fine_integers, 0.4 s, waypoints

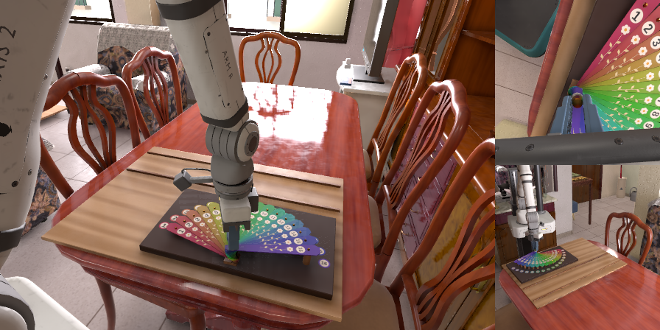R 439 -23 84, 0 0 -100, 75 66 0, 14. Base. Camera 76 -258 513, 75 43 -51, 51 -86 3
43883,-2267,8450,12964,28551,-44,1424,0,0,0

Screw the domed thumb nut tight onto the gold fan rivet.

43785,-2274,8225,24937,19141,-29,1225,-14,0,0
